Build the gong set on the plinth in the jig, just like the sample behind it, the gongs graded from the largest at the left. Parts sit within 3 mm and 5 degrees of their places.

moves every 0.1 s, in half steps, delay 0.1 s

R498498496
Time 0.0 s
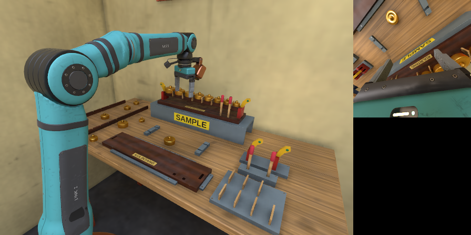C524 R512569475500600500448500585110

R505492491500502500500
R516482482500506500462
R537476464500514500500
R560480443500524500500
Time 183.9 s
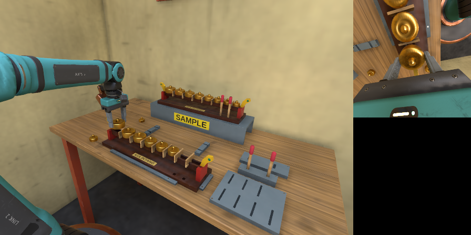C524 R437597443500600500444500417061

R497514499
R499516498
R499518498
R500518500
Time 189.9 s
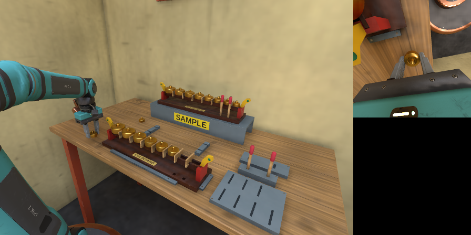C524 R404611447500600500444500417038

R557416416
R572428404
R581440400
R589450398
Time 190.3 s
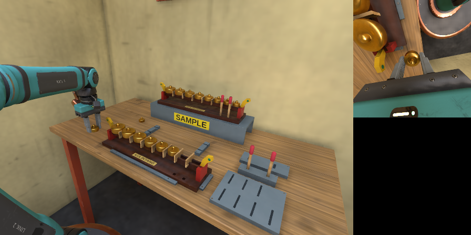C524 R413600435499600501444500417038

R592458401
R595466407
R596472415
R597478423
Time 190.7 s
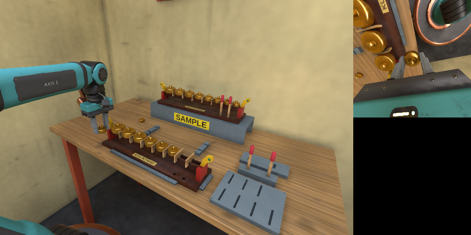C524 R431593418499600501444500417038

R600482428
R602486434
R605488439
R609490444
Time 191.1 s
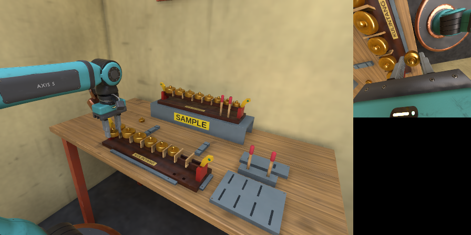C524 R445590408499600501444500417038

R615492448
R623496451
R631498454
R637502458
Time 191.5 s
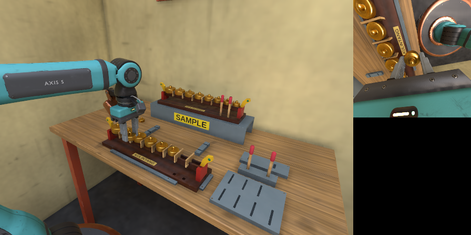C524 R464589399499600501444500417038

R642506465
R643510473
R644514479
R640520485
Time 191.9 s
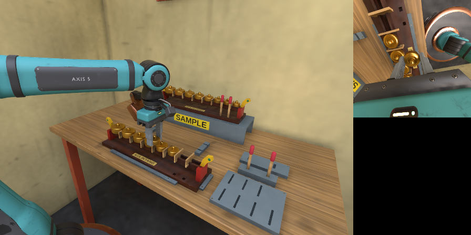C524 R490590394499600501444500417038

R629528490
R604534494
R571538498
R540536498
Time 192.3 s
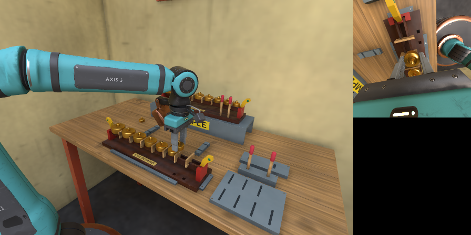C524 R508595393499600500443500417038

hold
hold
R500502500
hold
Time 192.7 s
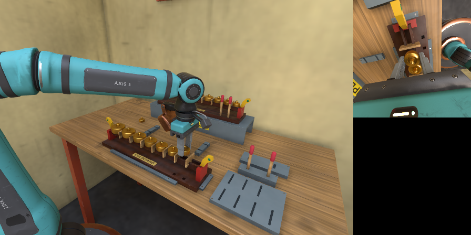C524 R510598392500600500444500417038

hold
R500502500
R500506500
R497512499
R497516499
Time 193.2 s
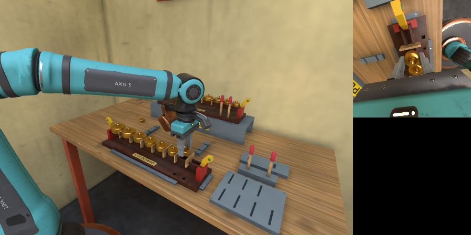C524 R511599393500600500444500417038

R497518499
R499518498
R500518500
R498516501
